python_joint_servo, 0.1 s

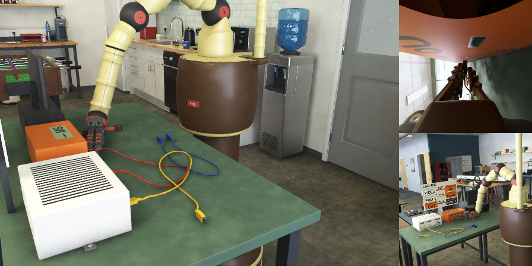R joints 21 61 53 47 108 81 -72, 744 7 46, 66 75 -5, -2 -5 -100, 11. Torso joints 406. Base. Camera 1374 848 457, -77 -54 -33, -57 82 1
arm.servo_j([0.364, 1.060, 0.922, 0.813, 1.890, 1.408, -1.259])
arm.gripper.move(0.011)
torso.move(0.406)
base.move(0.000, 0.000, 0.000)

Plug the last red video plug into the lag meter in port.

arm.servo_j([0.365, 1.060, 0.923, 0.812, 1.890, 1.413, -1.264])
arm.gripper.move(0.027)
